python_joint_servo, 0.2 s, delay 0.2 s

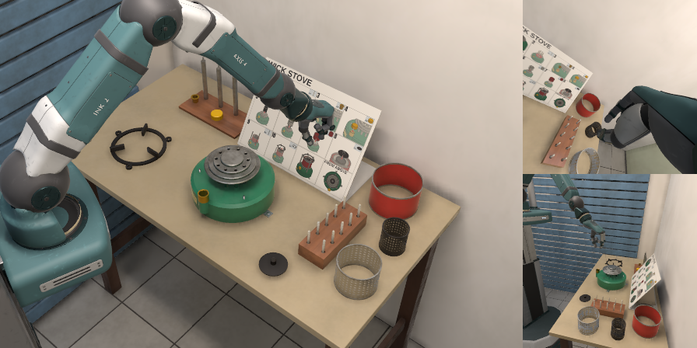R joints -3 41 101 -2 0, 684 49 424, 6 0 -100, 100 6 6, 7, tips 15 31 124, 16 63 125, 6 44 75. Torso joints 965. Base. Camera -6 -870 1427, 36 61 -70, 86 -51 0
arm.servo_j([-0.055, 0.716, 1.758, -0.039, -0.001])
arm.gripper.move(0.007)
arm.move_thumb(0.015, 0.031, 0.124)
arm.move_index(0.016, 0.063, 0.125)
arm.move_middle(0.006, 0.044, 0.075)
torso.move(0.965)
base.move(0.000, 0.000, 0.000)

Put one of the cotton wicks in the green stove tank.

arm.servo_j([-0.055, 0.714, 1.757, -0.036, -0.002])
torso.move(0.958)
